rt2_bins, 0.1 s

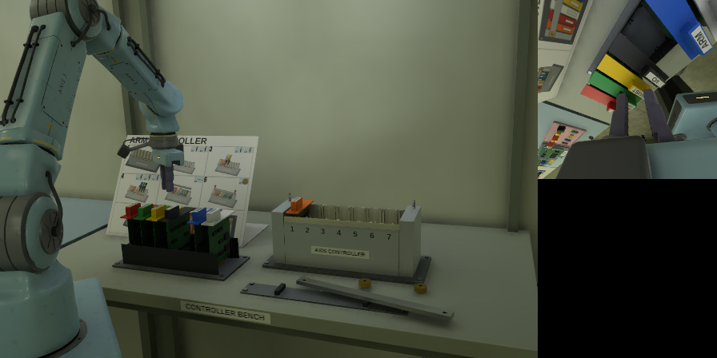R 369 406 191, -4 -3 -100, 12 -99 3, 21. Camera 124 -851 482, 36 90 -23, 92 -38 -5

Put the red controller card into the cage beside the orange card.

0 115 136 128 131 127 159 180
